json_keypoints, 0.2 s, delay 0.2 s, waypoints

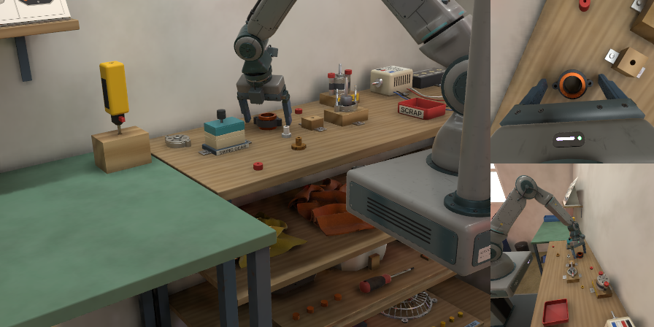R 578 148 824, 22 -30 -93, -79 -61 1, 101. Camera -677 889 1252, 83 -44 -35, -48 -87 -4
{"arm": {"points": [552.2, 183.5, 936.0, 626.3, 185.2, 823.9, 530.4, 110.8, 825.0]}}

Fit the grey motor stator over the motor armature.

{"arm": {"points": [551.9, 183.3, 936.2, 610.3, 172.7, 824.3, 546.0, 122.8, 825.0]}}
